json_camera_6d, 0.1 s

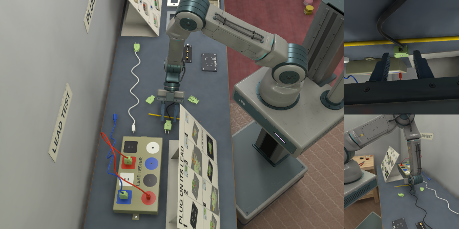R -14 18 1428, -9 99 13, 99 10 -7, 41. Base. Camera 1238, -1 -54 -84
{"arm": {"position": [-0.014, 0.018, 1.428], "rotation": [0.080, -0.123, 0.989, 0.993, 0.100, -0.067], "gripper": 0.041}, "base": [0.000, 0.000, 0.000]}

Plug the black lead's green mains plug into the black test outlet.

{"arm": {"position": [-0.015, 0.022, 1.434], "rotation": [0.079, -0.124, 0.989, 0.993, 0.102, -0.067], "gripper": 0.041}, "base": [0.000, 0.000, 0.000]}
